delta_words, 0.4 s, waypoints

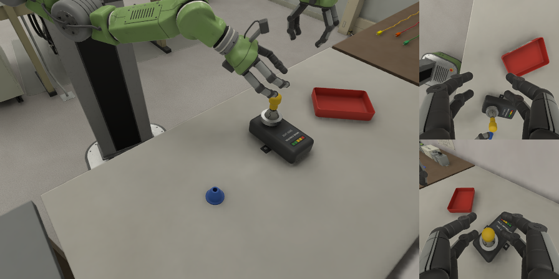R 166 388 570, 80 59 -10, -12 0 -99, 42, tips 18 -29 147, 18 29 146, -18 29 146, -18 -29 146. L 282 366 761, 0 100 0, 81 0 -59, 58, tips 18 37 147, 18 -37 147, -18 -37 147, -18 37 147. Base. Camera 1354, 0 72 69, 100 1 0

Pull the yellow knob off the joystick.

R right 1 down 56 away 4 tipnear 1 tipright 12t500500500i500501500m500501500r500499500 L open 1t500500500i500500500m500500500r500500500 B500500500
